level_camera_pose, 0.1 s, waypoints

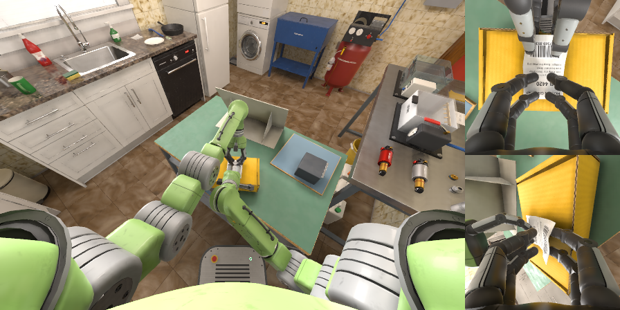R 8 634 348, 12 67 73, -12 74 -66, 19, tips 18 -16 146, 18 19 146, -18 16 147, -18 -16 147. L 14 645 421, -3 93 -36, -100 0 9, 12, tips 19 14 147, 18 -14 147, -18 -13 147, -18 13 146. Base. Head 0 54. Camera 1558, 0 81 58, 100 0 0
R502659337512567573488574434019t500500500i500500500m500500500r500500500 L504661355497593464400500509012t500500500i500500500m500500500r500500500 B500500500 E500500

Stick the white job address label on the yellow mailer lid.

R502659336513567573488574434018m500499500r500501500 L503663355497593463400500509012m500493502r500505503
